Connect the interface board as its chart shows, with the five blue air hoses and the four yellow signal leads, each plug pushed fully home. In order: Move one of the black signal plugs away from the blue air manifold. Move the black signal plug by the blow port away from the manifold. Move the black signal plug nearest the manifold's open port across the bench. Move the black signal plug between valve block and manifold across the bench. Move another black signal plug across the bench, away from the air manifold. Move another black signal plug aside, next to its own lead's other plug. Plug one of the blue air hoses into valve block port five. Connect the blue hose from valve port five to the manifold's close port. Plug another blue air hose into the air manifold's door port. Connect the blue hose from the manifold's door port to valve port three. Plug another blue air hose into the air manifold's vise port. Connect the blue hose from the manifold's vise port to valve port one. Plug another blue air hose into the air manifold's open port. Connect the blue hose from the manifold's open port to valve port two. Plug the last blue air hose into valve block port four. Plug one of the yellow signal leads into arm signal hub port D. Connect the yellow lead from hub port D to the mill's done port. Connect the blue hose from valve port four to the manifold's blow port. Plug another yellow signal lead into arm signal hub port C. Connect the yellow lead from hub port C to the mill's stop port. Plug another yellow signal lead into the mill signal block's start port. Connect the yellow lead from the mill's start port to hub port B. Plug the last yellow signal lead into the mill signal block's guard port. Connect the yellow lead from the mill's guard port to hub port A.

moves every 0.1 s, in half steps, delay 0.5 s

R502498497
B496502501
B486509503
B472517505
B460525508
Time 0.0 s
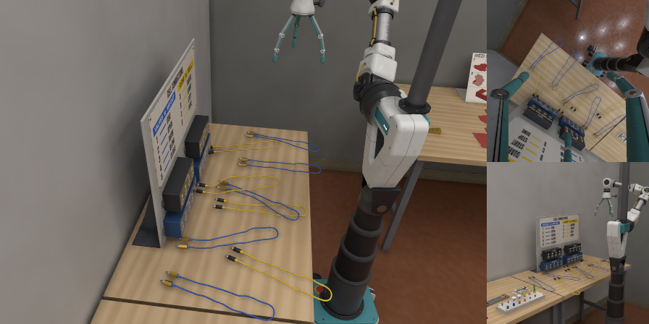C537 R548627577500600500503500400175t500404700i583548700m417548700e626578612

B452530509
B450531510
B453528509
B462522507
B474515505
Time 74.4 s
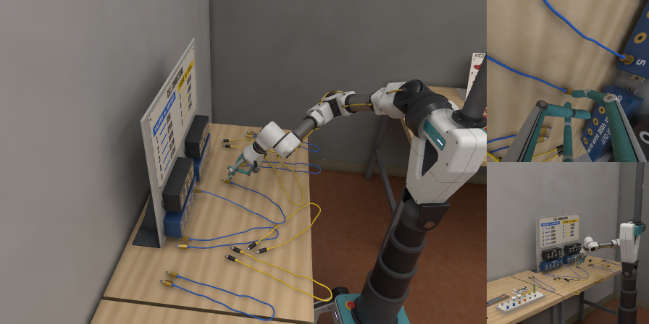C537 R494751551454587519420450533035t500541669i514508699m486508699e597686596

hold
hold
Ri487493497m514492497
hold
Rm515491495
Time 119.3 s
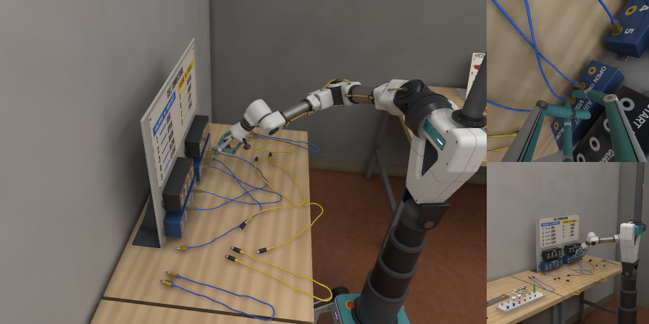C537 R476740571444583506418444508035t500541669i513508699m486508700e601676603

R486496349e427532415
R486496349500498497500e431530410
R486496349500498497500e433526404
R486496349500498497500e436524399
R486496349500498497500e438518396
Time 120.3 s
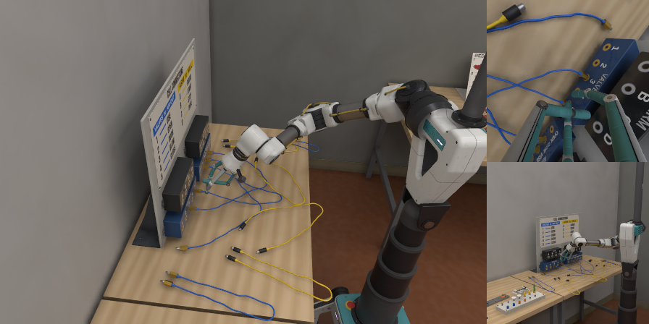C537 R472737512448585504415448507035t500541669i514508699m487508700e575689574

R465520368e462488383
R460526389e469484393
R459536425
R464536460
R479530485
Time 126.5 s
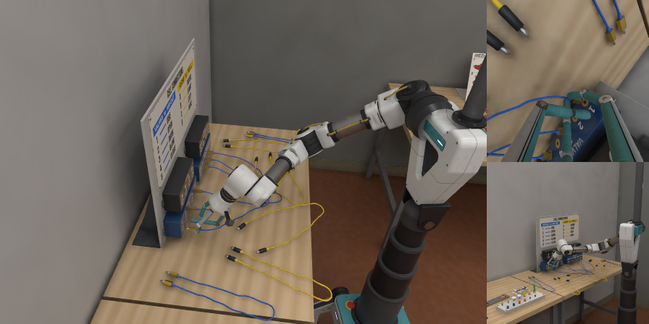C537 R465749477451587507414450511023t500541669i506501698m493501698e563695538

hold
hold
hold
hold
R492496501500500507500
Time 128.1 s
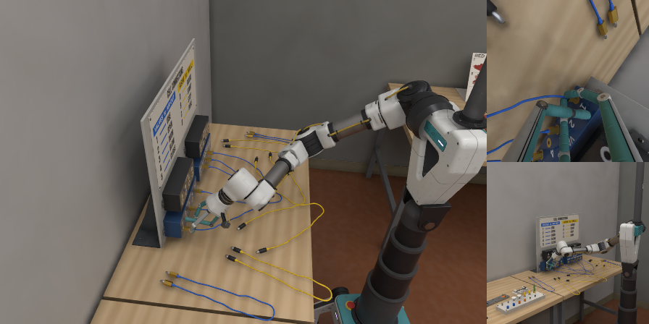C537 R459748477442581508420441511027t500541669i506493696m493493696e563695538

R517502500499502494500i492518503m515513500
R521502498498502489500i491517502m518512498
R516500499500500490500i487515499m522509494
R509498497500500493500
hold
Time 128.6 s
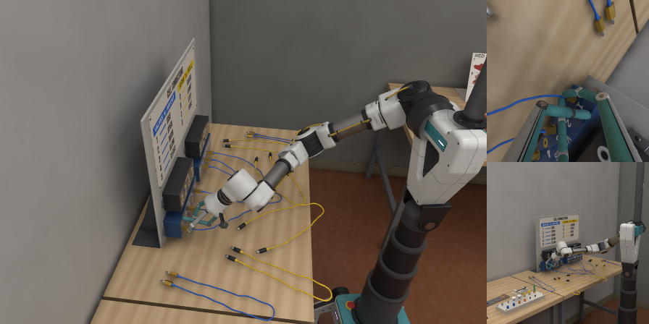C537 R457748477440579508421439510030t500541669i506491695m491490696e563695537

hold
R500496497
hold
Ri507504500m490506500
Ri510506500m487507499
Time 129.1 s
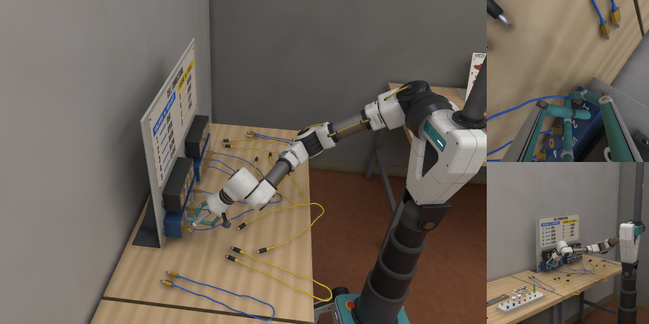C537 R460749477444583508418444511025t500541669i508505700m494504700e563696538

Ri513507500m487507499
Ri511507501m486508501
Ri500499500m500500501
Ri494496500m506496501
Ri493495499m509495500
Rm505496499
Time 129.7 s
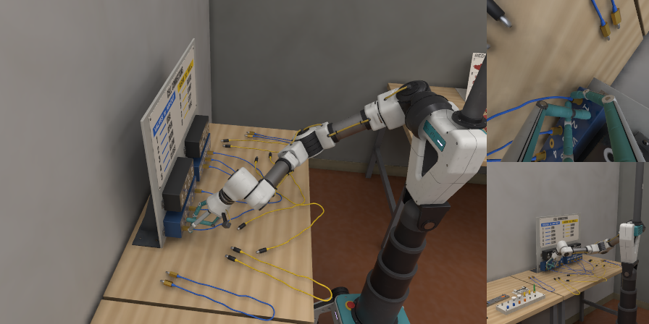C537 R460749477445583508418444511037t500541669i514509700m485509699e563695538

hold
hold
Re490482510
Re481462521
Re469440530
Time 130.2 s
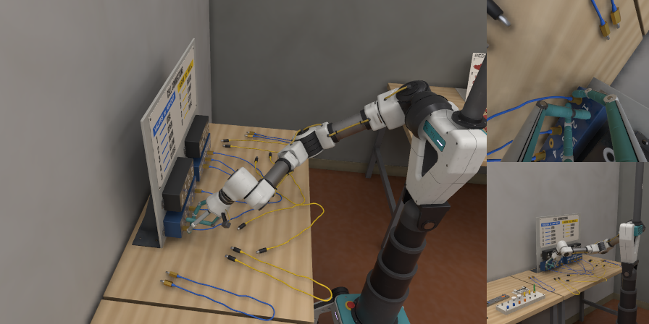C537 R460749477445583508418444511037t500541669i514508700m485509700e563695538

Re467430530
Re466426528
Re467422523
Re467420519
Re472426512
hold
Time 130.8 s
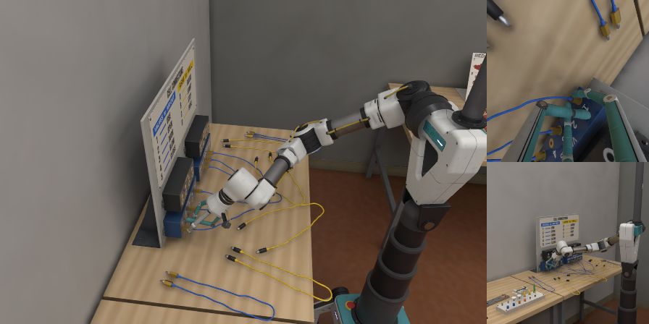C537 R460749477444583508418444511035t500541669i513508700m486508699e561691540

Re491468503
hold
hold
hold
R504494498
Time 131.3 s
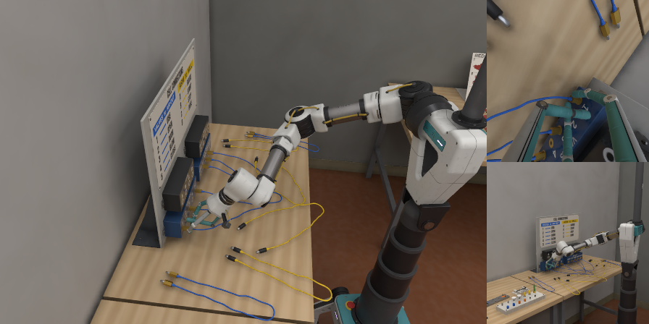C537 R460749477444583508418444511035t500541669i513508700m486508699e554676544

R517476497
R535454495
R565434491
R589424491e506474548
R603428489e505474545
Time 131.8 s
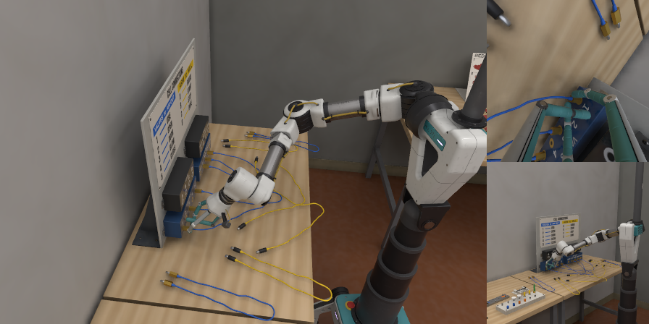C537 R460749477445583508418444511035t500541669i513508700m486508699e553672545

R600434489
R587448490
R567460491
R543474494
hold
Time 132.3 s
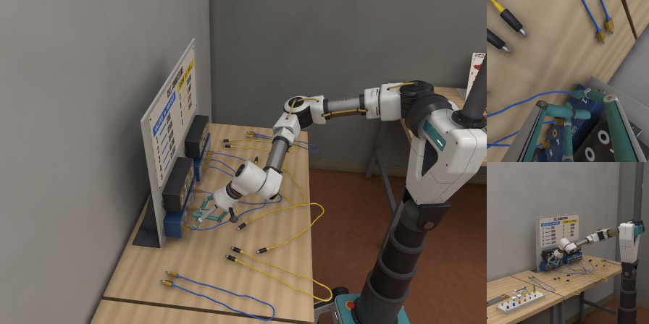C537 R468741476444583508418444511035t500541669i513508700m486508699e553669550

hold
hold
hold
B501505500
B503517500
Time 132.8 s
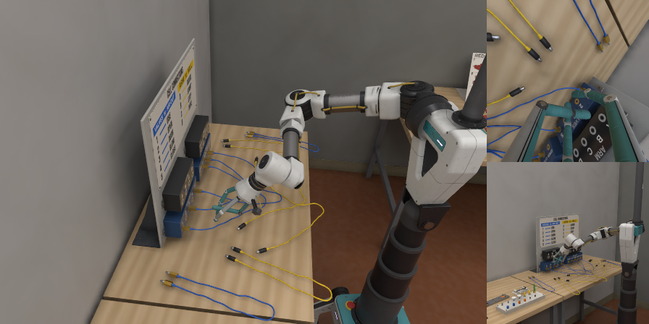C537 R484731475444583507418444511035t500541669i513508700m486507699e554666555

B505531500
B506538500
B506534501
B504519501
hold
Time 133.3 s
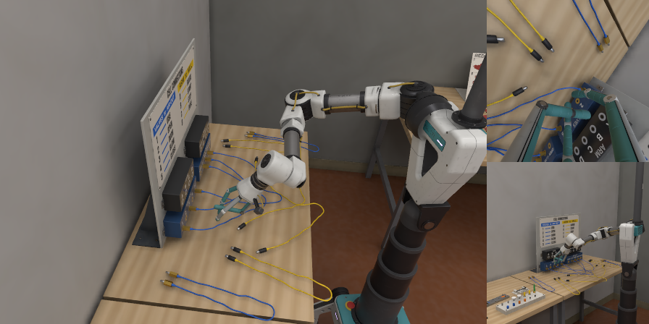C537 R485730474445583508418444511035t500541669i513508700m486508699e554666555

hold
hold
hold
hold
hold
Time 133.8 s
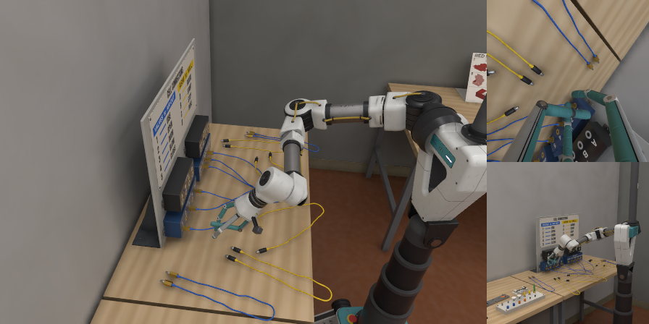C537 R483730455445583509418444510035t500541669i513508700m486508699e552666538

hold
hold
hold
hold
R489508485
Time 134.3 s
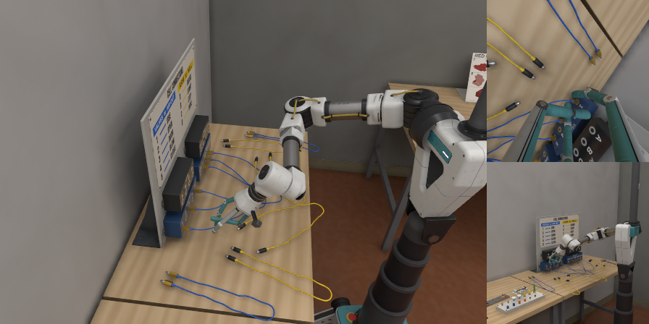C537 R483730461445583507418444511035t500541669i513508700m486507699e553666541

R473518469500502500500
R453530448501504498500
R441532434500508497500
R430526425499518494500
R427516420496526492500e478500368
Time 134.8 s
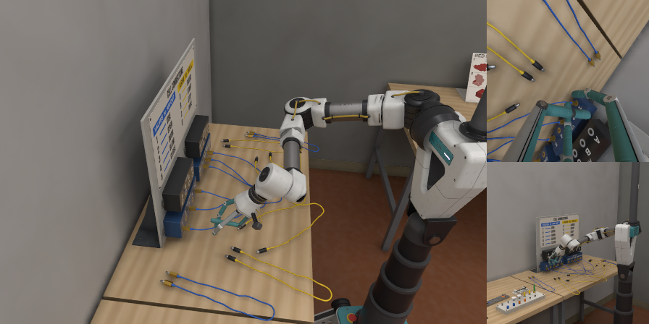C537 R483730459445583508418444511035t500541669i513508700m486507699e552666540

R425514419496528492500e481494353
R425514419497524493500
R431522428
R437528439498508499500
R449532462
